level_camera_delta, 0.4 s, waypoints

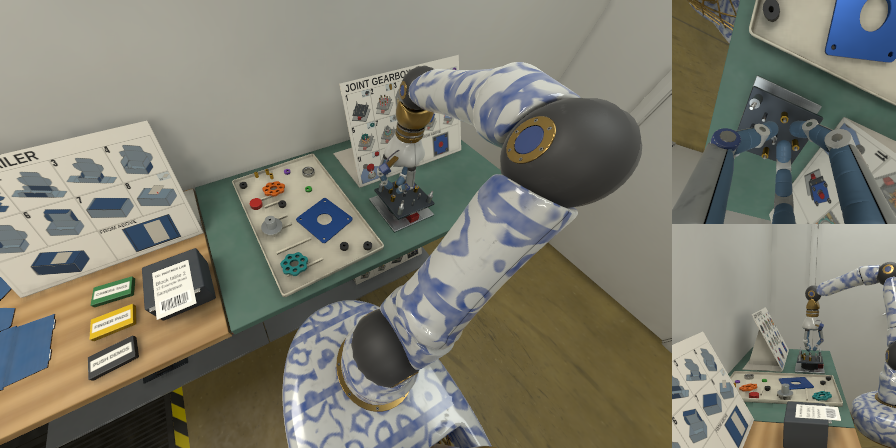R 160 498 506, 0 100 0, -37 0 93, 17, tips 0 -16 146, 14 8 147, -14 8 147. Base. Camera 613, 0 80 60, 100 0 0

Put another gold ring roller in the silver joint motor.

R466483513500493501491t500504499i494497497m505498498
